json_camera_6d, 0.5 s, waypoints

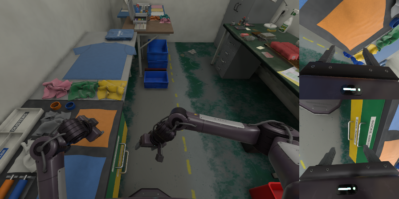R -24 247 641, -43 59 68, -90 -19 -39, 80. L -269 134 615, -8 15 99, -73 -69 4, 80. Base. Head 0 49. Camera 1481, 0 -66 -75
{"right": {"position": [-0.024, 0.247, 0.641], "rotation": [0.099, 0.782, -0.615, -0.900, -0.194, -0.391], "gripper": 0.080}, "left": {"position": [-0.269, 0.134, 0.615], "rotation": [-0.683, 0.713, -0.159, -0.727, -0.686, 0.044], "gripper": 0.080}, "base": [0.000, 0.000, 0.000], "head": [0.001, 0.849]}

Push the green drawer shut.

{"done": true}
